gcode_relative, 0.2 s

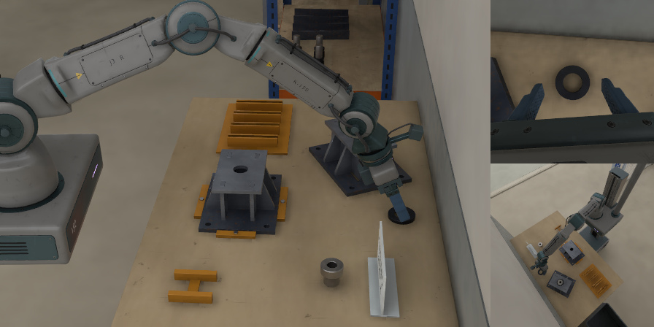R 803 64 38, 39 3 -92, 9 -100 0, 82. Base. Camera 564 -1231 935, -5 85 -53, 100 3 -4

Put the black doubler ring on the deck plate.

G91 G1 X4.5 Y1.2 Z-13.0
